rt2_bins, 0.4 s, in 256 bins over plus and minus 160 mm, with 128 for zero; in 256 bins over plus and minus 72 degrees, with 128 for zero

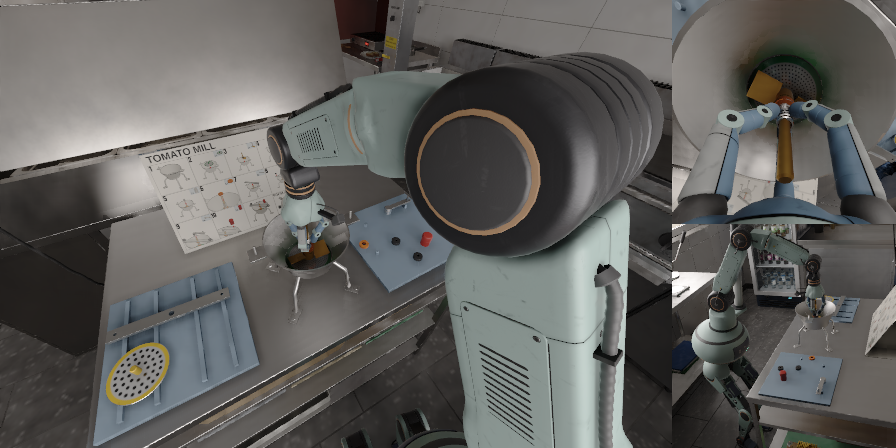R 459 135 165, -1 0 -100, -18 98 0, 14, tips 0 -14 146, 14 8 146, -13 8 146. Base. Camera 52 186 632, 67 -20 -71, -29 -96 0

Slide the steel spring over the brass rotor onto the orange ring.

0 128 128 128 128 128 128 201 128 114 130 141 136 131 115 136 131 128 128 128
